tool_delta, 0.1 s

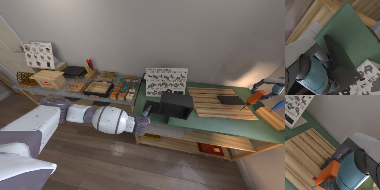R 797 457 462, 1 100 1, -16 -1 99, 35, tips 22 28 153, 31 83 155, 6 84 154. L 60 634 472, 43 0 90, 0 -100 0, 10, tips 19 -37 155, 29 -67 153, 6 -67 154. Base. Camera 755, 0 71 71, 100 0 0

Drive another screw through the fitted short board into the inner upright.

R547520501500500500485t505541486i499471490m500486495 L500500500500500500490t500481495i500509497m500506497 B500500500
